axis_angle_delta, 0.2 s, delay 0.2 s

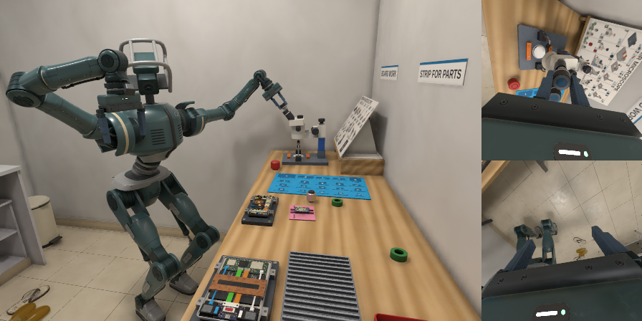R 337 -343 332, 0 0 -100, 0 -100 0, 110. L 374 636 317, 55 25 -80, 73 32 60, 31. Base. Camera 1088 -824 484, -55 78 -29, 83 56 -5

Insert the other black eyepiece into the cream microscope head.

left position: 0.7 -0.3 -1.0; gripper: 0.0
base: 0.0 0.0 0.0
